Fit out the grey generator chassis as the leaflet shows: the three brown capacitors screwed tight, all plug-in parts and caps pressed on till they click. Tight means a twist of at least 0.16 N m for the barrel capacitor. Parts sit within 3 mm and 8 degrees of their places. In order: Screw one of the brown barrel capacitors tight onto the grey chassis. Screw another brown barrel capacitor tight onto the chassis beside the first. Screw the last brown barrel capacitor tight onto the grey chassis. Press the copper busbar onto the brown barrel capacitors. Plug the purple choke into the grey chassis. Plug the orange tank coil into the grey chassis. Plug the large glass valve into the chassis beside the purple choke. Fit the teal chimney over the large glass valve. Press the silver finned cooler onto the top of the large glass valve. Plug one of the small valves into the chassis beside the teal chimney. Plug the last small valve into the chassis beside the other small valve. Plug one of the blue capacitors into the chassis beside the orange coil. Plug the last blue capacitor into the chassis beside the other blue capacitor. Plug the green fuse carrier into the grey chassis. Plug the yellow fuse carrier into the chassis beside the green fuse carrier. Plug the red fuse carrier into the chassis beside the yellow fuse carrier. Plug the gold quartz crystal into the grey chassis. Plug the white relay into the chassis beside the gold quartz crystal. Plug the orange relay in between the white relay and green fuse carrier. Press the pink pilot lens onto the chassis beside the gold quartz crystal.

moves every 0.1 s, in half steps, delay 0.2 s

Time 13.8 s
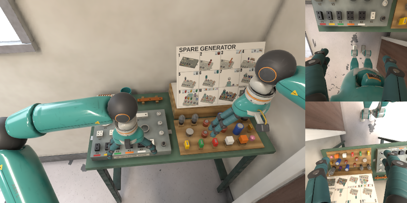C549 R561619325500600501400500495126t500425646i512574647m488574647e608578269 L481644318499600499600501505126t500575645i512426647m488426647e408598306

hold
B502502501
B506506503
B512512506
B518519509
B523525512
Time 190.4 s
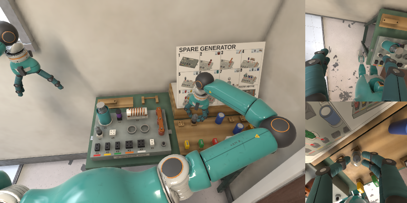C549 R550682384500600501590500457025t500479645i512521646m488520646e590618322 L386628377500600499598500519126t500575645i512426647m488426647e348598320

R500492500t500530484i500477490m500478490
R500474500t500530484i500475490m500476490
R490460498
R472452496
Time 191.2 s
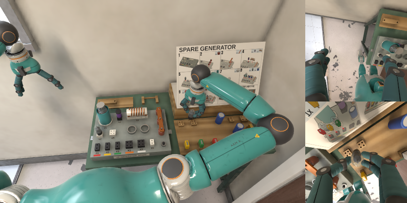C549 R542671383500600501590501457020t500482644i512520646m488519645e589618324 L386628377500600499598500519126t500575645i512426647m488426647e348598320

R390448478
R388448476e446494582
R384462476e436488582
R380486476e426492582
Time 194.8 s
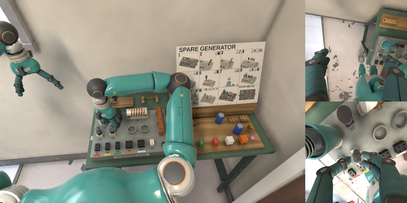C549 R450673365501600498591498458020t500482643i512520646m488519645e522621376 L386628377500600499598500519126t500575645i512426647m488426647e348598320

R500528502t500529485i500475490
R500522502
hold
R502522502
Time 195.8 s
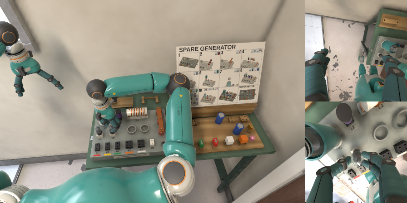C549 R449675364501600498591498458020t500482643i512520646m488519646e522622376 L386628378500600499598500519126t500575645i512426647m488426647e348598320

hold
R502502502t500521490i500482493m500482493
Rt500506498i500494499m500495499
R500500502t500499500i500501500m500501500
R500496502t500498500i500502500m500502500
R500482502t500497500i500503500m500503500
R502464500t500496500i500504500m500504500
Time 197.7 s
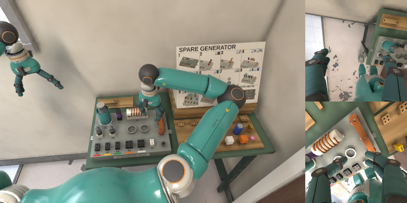C549 R502664374500600500590500457042t500470645i512529646m488529646e572620352 L386628377500600499598500519126t500575645i512426647m488426647e348598320

R624514524
R626512524500498500500
R626512522
R624514522502500500500
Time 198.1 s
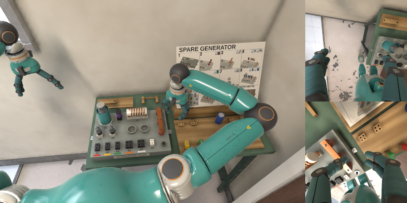C549 R530667378500600500591500458042t500470645i512529646m488529646e586619331 L386628377500600499598500519126t500575645i512426647m488426647e348598320

R620514522
R618514522
R608512520e510500466
R596510518502500500500e508504476
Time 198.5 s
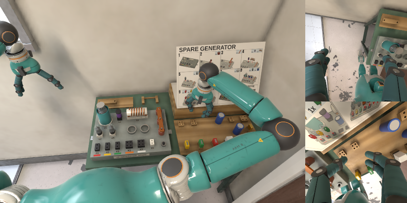C549 R557670383500600501591500458042t500470645i512529646m488530646e590615317 L386628377500600499598500519126t500575645i512426647m488426647e348598320

R582510516e504500484
R570514512
R556518510
R542522508
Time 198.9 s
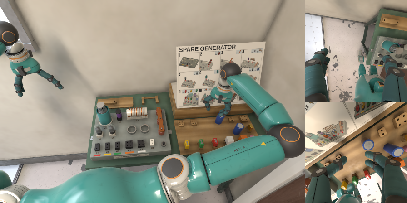C549 R576673386499600501591501458042t500470645i512529646m488530646e591616313 L386628377500600499598500519126t500575645i512426647m488426647e348598320

R528522504
R518516504
R508508502
R502504500
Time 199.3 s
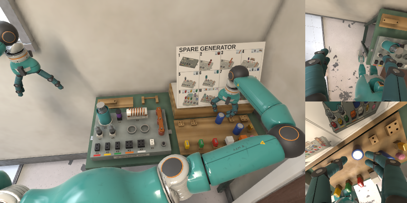C549 R583677388500600502591501458042t500470645i512529646m488530646e591616313 L386628377500600499598500519126t500575645i512426647m488426647e348598320

hold
hold
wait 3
R498518500
R498534500500500502500
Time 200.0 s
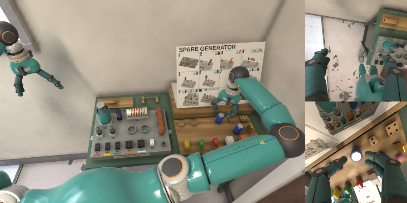C549 R583677388500600502591501458042t500470645i512529646m488530646e591616313 L386628377500600499598500519126t500575645i512426647m488426647e348598320

R498532498
R498522500
hold
R500504500
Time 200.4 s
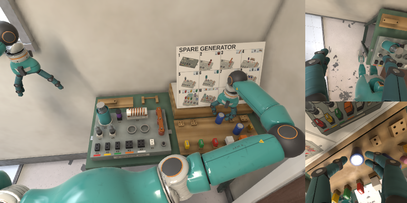C549 R583684388499600502591501458042t500470645i512529646m488530646e591616314 L386628377500600499598500519126t500575645i512426647m488426647e348598320

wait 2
Rt500503500i500497500m500497500
Rt500504500i500496500m500491500
Ri500496500m500496500
Rt500504500i500496500m500496500
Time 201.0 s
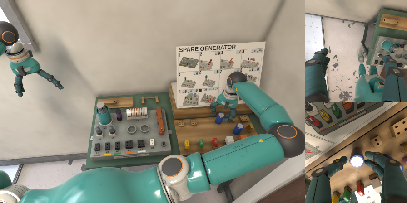C549 R583684388499600502591501458037t500472645i512527646m488527646e591616314 L386628377500600499598500519126t500575645i512426647m488426647e348598320

Rt500504500i500496500m500496500
Ri500496500
Rt500499500i500501500m500500501
Rt500510497i500493498m500493498
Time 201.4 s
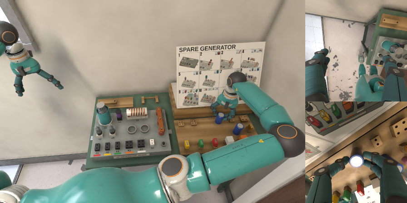C549 R583684388499600502591501458030t500476645i512523646m488523646e591616314 L386628377500600499598500519126t500575645i512426647m488426647e348598320

Rt500522492i500485495m500484494
Rt500530486i500477491m500476490
R500496500t500525489i500480493m500479492
R496482500t500521491i500483494m500481493
R490468498t500520492i500483495m500482494
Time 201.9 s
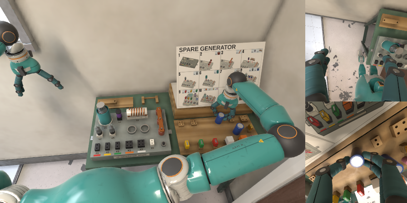C549 R583684388499600502591501458025t500479644i512521646m488522646e591616314 L386628378500600499598500519126t500575645i512426647m488426647e348598320

R468466492t500519492i500484495
R442468490t500520492i500483495m500481494
R420468486t500523490i500481493m500479492
R404468484t500525489i500479493m500478492
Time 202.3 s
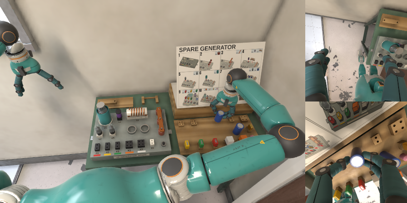C549 R579679387499600502591502458025t500479644i512521646m488522646e591616313 L386628377500600499598500519126t500575645i512426647m488426647e348598320

R390466480498500500500i500479492m500477491
R380464480m500478491
R378464480t500524490i500480493m500479492
R376462478
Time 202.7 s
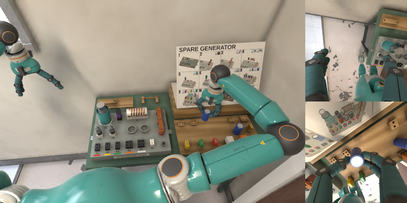C549 R556671383500600501591501458025t500479644i512521646m488522646e590616318 L386628377500600499598500519126t500575645i512426647m488426647e348598320

R378462478
R378462478t500523490i500481493e460506586
R376464478498500500500e448498592
R378470480t500522491i500482494m500480493
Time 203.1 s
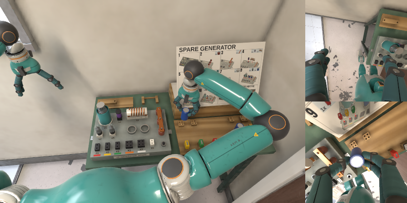C549 R528663378499600501591501458025t500479644i512521646m488522646e584618334 L386628377500600499598500519126t500575645i512426647m488426647e348598320

R378492480
R382514480
R394528480
R404532482e426504558
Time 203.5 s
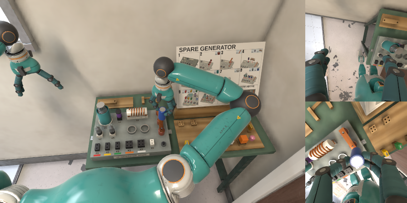C549 R501659374500600500591500458025t500479644i512521646m488522646e568618355 L386628377500600499598500519126t500575645i512426647m488426647e348598320

R418530484
R432528488
R446530490
R458528492
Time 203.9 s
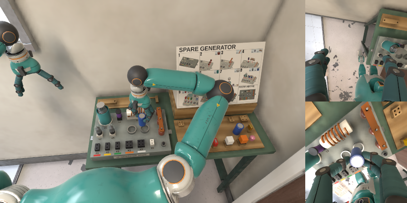C549 R483665370500600500591500458025t500479645i512521646m488522646e556619364 L386628378500600499598500519126t500575645i512426647m488426647e348598320

R470522494
R480516496
R490508498
Rt500521491m500481493
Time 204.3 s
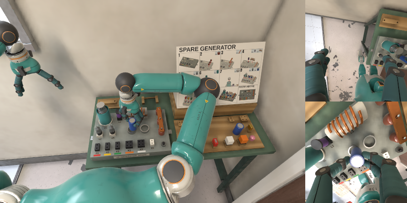C549 R474670369499600499591500458025t500479645i512521646m488522646e547622369 L386628378500600499598500519126t500575645i512426647m488426647e348598320

hold
hold
Rt500522491m500480493
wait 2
R498502500
R498504502502500496500
R498508502
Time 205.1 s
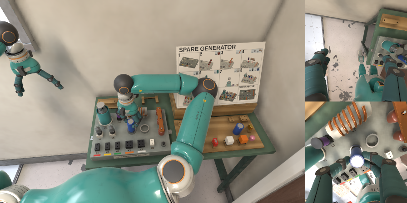C549 R472672368499600499591501458025t500479644i512521646m488522646e546623370 L386628377500600499598500519126t500575645i512426647m488426647e348598320

R498510502
R500512500
R500510500
R500510500
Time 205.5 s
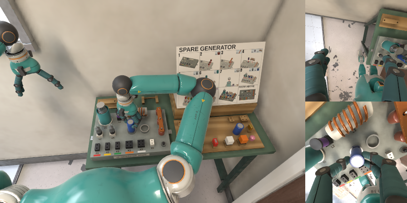C549 R472673369501600500591499458025t500479645i512521646m488522646e545623371 L386628377500600499598500519126t500575645i512426647m488426647e348598320

R500512500
R500512500
R500510500
R500510500
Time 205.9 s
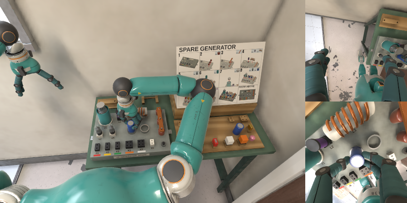C549 R472676369501600500591499458025t500479645i512521646m488522646e545625371 L386628377500600499598500519126t500575645i512426647m488426647e348598320

R500512500
R500500500
hold
hold
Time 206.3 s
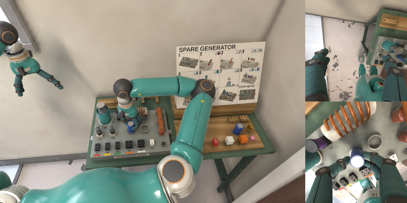C549 R472677369501600501591500458025t500479644i512521646m488522646e545625371 L386628377500600499598500519126t500575645i512426647m488426647e348598320

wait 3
Rt500520492i500483494m500481493
R500500500t500510497i500491498m500491498
Rt500499500i500500501m500500501
R500498500t500499500i500502500m500502500
R500496500t500498500i500503500m500503500
R500482500t500497499i500504499m500504499
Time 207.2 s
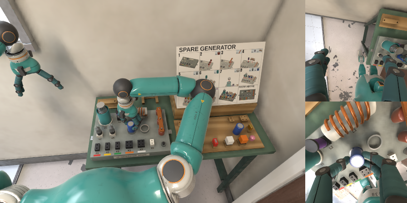C549 R472676369501600500591499458028t500477645i512522647m488523647e545625371 L386628377500600499598500519126t500575645i512426647m488426647e348598320

R502466500t500494500i500506500m500506500
R508452500m500504500
R520446500t500496501i500503500
R552458502m500501500
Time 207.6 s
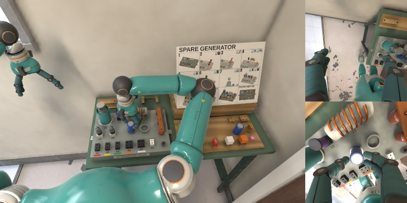C549 R472673369501600500591499458036t500474644i512526646m488527647e545623371 L386628378500600499598500519126t500575645i512426647m488426647e348598320

R586478502
R608496502
R618506504e608498420
R622510504e606494404
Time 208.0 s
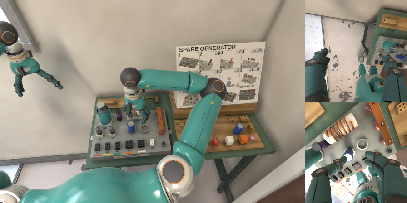C549 R486664369501600501591500458042t500470645i512529646m488529647e561620361 L386628378500600499598500519126t500575645i512426647m488426647e348598320

R624510502
R622510502498500500500
R622510504
R624510504
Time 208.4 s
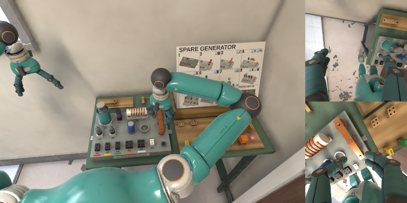C549 R513666370500600501591500458042t500470645i512529646m488529647e582619338 L386628377500600499598500519126t500575645i512426647m488426647e348598320

R624510504
R622508502
R622508502e516490412
R622510504500498500500
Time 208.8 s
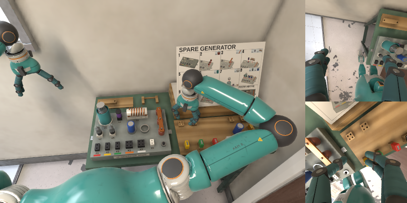C549 R537668370500600500591500458042t500470645i512529646m488529647e590616319 L386628377500600499598500519126t500575645i512426647m488426647e348598320

R622510504
R618510504
R614510504e500498468
R602508504e502502480
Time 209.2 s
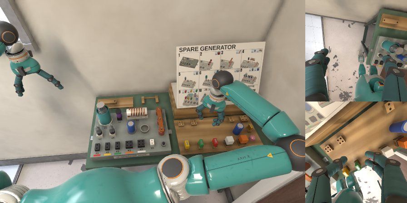C549 R564670371500600500591501458042t500470645i512529646m488529647e592613302 L386628377500600499598500519126t500575645i512426647m488426647e348598320

R592508502502500500500e502502488
R580510502e500500494
R566512502e500502500
R552516502
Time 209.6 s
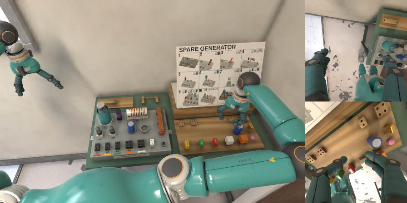C549 R587672371499600501591501458042t500470645i512529646m488529647e592613297 L386628377500600499598500519126t500575645i512426647m488426647e348597320

R540520502
R526520500
R516516500
R508510502
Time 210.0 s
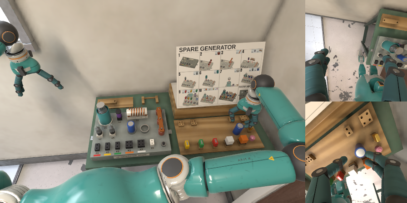C549 R600676372500600501591501458042t500470645i512529646m488529647e592613297 L386628377500600499598500519126t500575645i512426647m488426647e348598320

hold
R500500500
hold
hold
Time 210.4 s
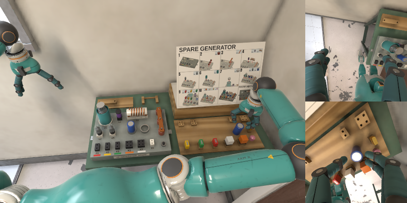C549 R602677372500600501591501458042t500470645i512529646m488529647e592613298 L386628377500600499598500519126t500575645i512426647m488426647e348598320

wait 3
R500518498
R498534498500502500500
R498534500
R500524500
hold
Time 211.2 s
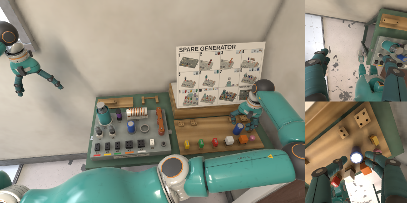C549 R601682371500600501591501458042t500470645i512529646m488529647e592613298 L386628377500600499598500519126t500575645i512426647m488426647e348598320

hold
R500500500
hold
Rt500504500i500496500m500496500
Rt500505500m500495500
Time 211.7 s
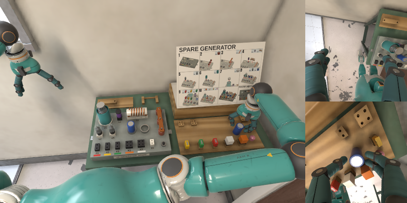C549 R601684371500600501591501457042t500470645i512529646m488529647e592613298 L386628377500600499598500519126t500575645i512426647m488426647e348598320

Rt500505500i500495500m500495500
Rt500505500i500496500m500495500
Rt500505500i500496500m500495500
Rt500501500i500499500m500499500
Rt500509497i500494499m500492498
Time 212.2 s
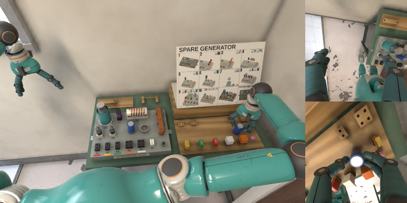C549 R601684371500600501591501457030t500476646i512523646m488523647e592613298 L386628377500600499598500519126t500575645i512426647m488426647e348598320

Rt500518493i500487496m500486495
R500498500t500522490i500484494m500482493
R498484500t500520492m500483494
R492470500t500520492i500484495m500482494
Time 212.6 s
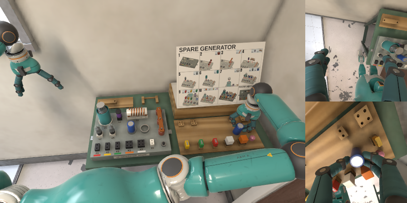C549 R601684371500600501591500457026t500478645i512522646m488522646e592613298 L386628377500600499598500519126t500575645i512426647m488426647e348598320

R470468500t500521492i500483495
R446472500e500502494
R424474498t500523490i500482493m500480493e502504498
R410476498t500525489i500480493m500479492e500502504
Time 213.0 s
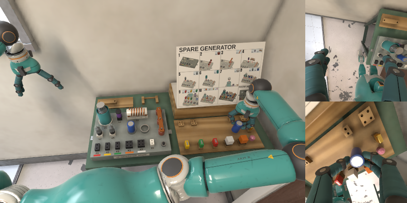C549 R597679371500600502590500457026t500479645i512522646m488522646e592613297 L386628377500600499598500519126t500575645i512426647m488426647e348598320

R396474498t500524490i500481493e500500512
R386474498498500502500t500523490m500480493
R382470500i500482493
R382472498
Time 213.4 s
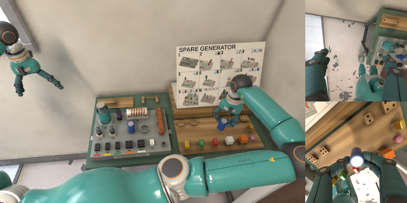C549 R573672371500600501591500458025t500479645i512521646m488522646e592613299 L386628377500600499598500519126t500575645i512426647m488426647e348598320

R382472498
R380472498t500522491i500483494m500481494
R380470500
R380470500
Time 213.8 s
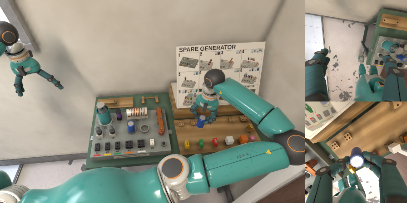C549 R546666371500600501591501458025t500479645i512521646m488522646e591614312 L386628377500600499598500519126t500575645i512426647m488426647e348598320

R380472500
R382472498t500521491m500482493e450514614
R386476498t500521492e438506608
R390484498t500520492i500484495m500482494e432502598
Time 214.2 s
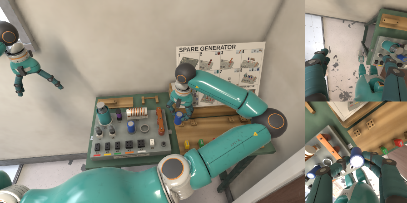C549 R523661371499600500591501458025t500479645i512521646m488522647e586617329 L386628377500600499598500519126t500575645i512426647m488426647e348598320

R402504498e432502582
R414522498
R430534500
R444536500
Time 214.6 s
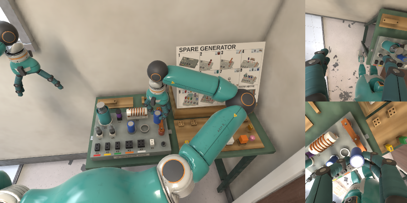C549 R500659370499600500591501458026t500479645i512522646m488522647e572618351 L386628378500600499598500519126t500575645i512426647m488426647e348598320

R458536498
R470536498
R486530500
R496522500
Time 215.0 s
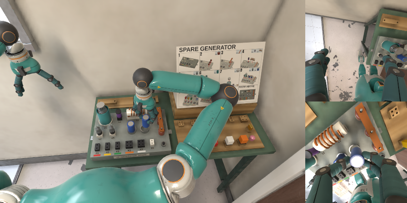C549 R488668370499600500590501457026t500479645i512522646m488522647e561622362 L386628377500600499598500519126t500575645i512426647m488426647e348598320

hold
Rt500519492m500483494
R500500500
hold
